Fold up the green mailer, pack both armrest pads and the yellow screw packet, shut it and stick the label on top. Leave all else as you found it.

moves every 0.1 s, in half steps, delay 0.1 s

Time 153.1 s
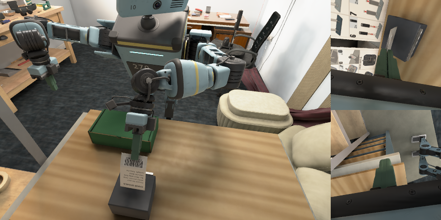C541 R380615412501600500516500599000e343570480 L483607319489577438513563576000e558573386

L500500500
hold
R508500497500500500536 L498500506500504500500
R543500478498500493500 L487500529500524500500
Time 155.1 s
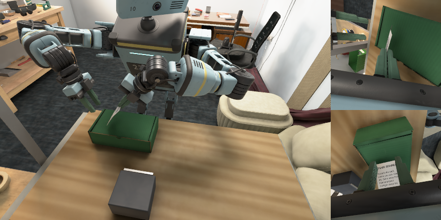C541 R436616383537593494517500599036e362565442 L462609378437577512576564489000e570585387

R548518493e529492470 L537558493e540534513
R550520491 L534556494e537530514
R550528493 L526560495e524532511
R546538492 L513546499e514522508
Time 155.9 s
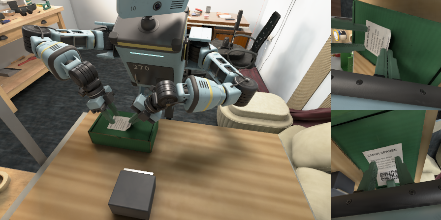C541 R454630380537593494517500599036e373567430 L470629377436576512575565488000e579596390

R500510500
hold
hold
L501500498500500500500
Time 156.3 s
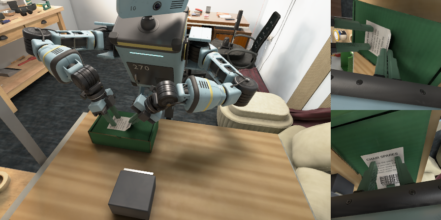C541 R454632380537593494517500599036e373569429 L470629377436576513575565488000e579596391

hold
hold
hold
L501500498500500500500
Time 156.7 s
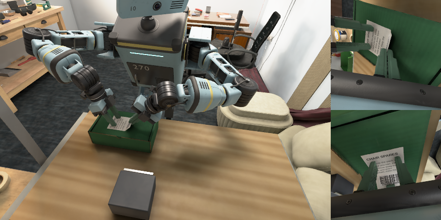C541 R454632380537593494517499599036e373569429 L470629377436575513575566489000e579596391

hold
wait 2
L501500498500500500514
hold
hold
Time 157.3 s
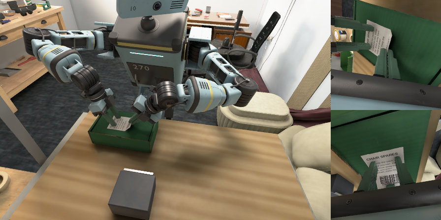C541 R454632380537593494517499599036e373569429 L470629377435575513574566490008e579596391

hold
hold
L505498498497500497500
L513490499
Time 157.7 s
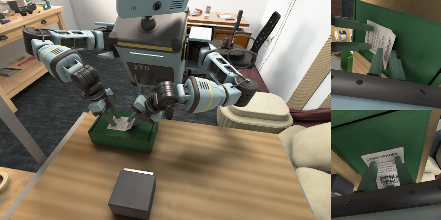C541 R454632380537593494517499599036e373569429 L470629377436575513575566489014e579596391

L527470495499502497500
L541446492
L556434489
L560438489500500500500
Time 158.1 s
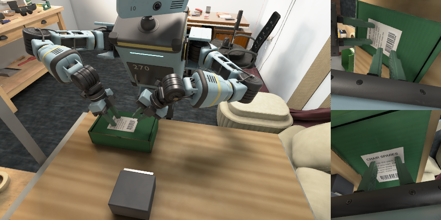C541 R454632380537593494517499599036e373569429 L477620376437577512576564488014e583593392

L538464491
L512490496
hold
hold
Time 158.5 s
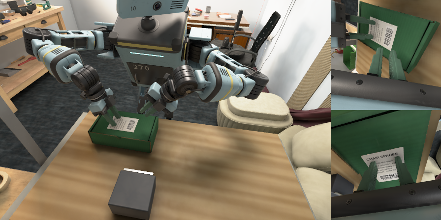C541 R454632380537593494517499599036e373569429 L484614374437577512576564488014e588590395

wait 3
L499502497
hold
hold
R503508499 L505498498500500500540e506490502
R505494498 L538488491500500500540
R514480497 L575476484500500500540
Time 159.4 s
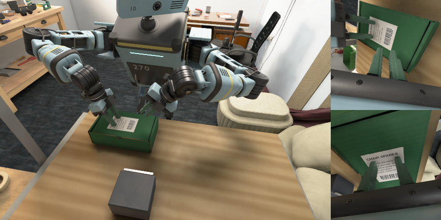C541 R454632380537593494517499599036e373569429 L484614374437577512576564488016e588589395

R535478492 L591470481500500500529
R550492493 L593470482e552490539
R536516495 L591470481e549486540
R515530495 L582474482
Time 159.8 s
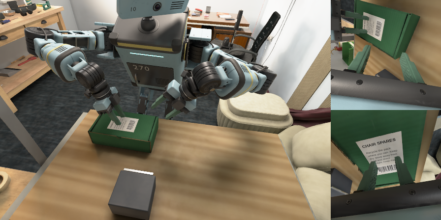C541 R461629379537593494517500599036e378567426 L502608370437577512576564488060e599588402

R503522499 L549486489
R502504501 L514494497
R507490498 L501500498
R516478498
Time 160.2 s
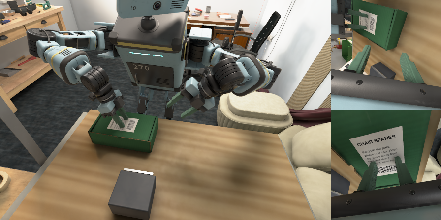C541 R463632378537593494517500599036e379568424 L513604368437576512576564488060e605587407

R534480494
R548496493
R537518493 L500502500
R519530496
